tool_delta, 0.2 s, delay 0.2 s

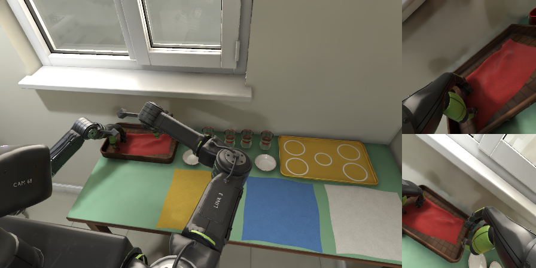R -198 672 680, -10 99 6, 9 -5 99, 23, tips 15 28 124, 23 66 125, 6 66 125, -10 40 66, -21 39 59. L -397 798 737, 6 100 -1, -24 1 -97, 33, tips 15 -22 124, 23 -70 125, 6 -70 126, -10 -40 66, -21 -39 60. Base. Camera 819, -3 71 70, 100 5 0

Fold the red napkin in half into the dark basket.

R500500500500500500501t500500501i501501500m500500500r500500500l499500500 L501499476500500500498t500499500i500499500m500499501r500500499l500500500 B500500500
